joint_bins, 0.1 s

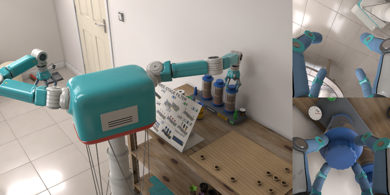R joints 111 136 -132 65 -78 78 111, 69 -812 224, 0 0 -100, 96 26 0, 57, tips 0 -36 123, 35 0 123, 0 35 123, -35 0 123. L joints 76 79 -53 125 -73 98 -31, 355 294 346, 0 0 -100, -9 -100 0, 80, tips 0 46 123, 47 0 123, 0 -47 123, -46 0 123. Torso joints 582. Base. Camera -1408 338 1259, 80 -30 -52, -38 -92 -5

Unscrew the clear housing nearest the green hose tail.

124 125 127 128 133 125 165 117 128 128 128 128 128 128 128 128 128 128 128 128 128 128 128 128 128 128 128 161 128 128 128 128 128 128 128 128 128 128 128 128 128 128 128 128
